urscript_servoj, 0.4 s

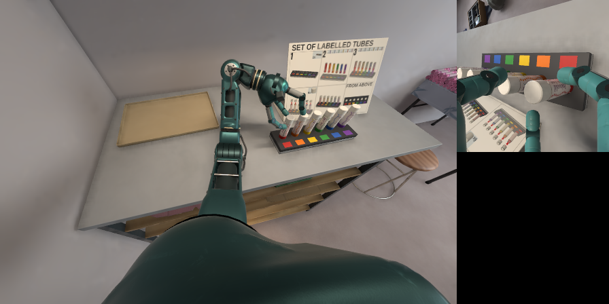R joints 22 58 79 -99 -105 -137, 426 -357 131, -44 -56 -71, 43 56 -71, 66, tips 0 -42 153, 35 20 153, -35 20 153. Torso joints 448. Base. Head -18 53. Camera 100 -23 484, 56 -19 -80, -32 -95 0
servoj([0.3763, 1.0059, 1.3704, -1.7210, -1.8301, -2.3827])
rq_move(142)
set_thumb([0.000, -0.042, 0.153])
set_index([0.035, 0.020, 0.153])
set_middle([-0.035, 0.020, 0.153])
set_torso([0.448])
set_base([0.000, 0.000, 0.0000])
set_head([-0.3206, 0.9337])

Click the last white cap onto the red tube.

servoj([0.3764, 1.0126, 1.3692, -1.7224, -1.8291, -2.3886])
rq_move(144)
set_thumb([0.000, -0.040, 0.153])
set_index([0.036, 0.020, 0.153])
set_middle([-0.035, 0.021, 0.153])
